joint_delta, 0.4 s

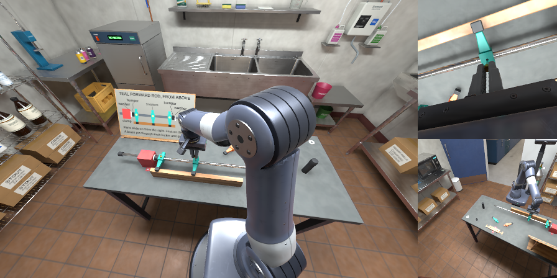R joints -41 30 88 0 62 40, 393 285 976, 0 -1 -100, -1 100 -1, 8. Torso joints 502. Base. Head 8 48. Camera 19 165 1525, 66 9 -74, 14 -99 0

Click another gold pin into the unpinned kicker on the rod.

R500514499498496501492 B500500500
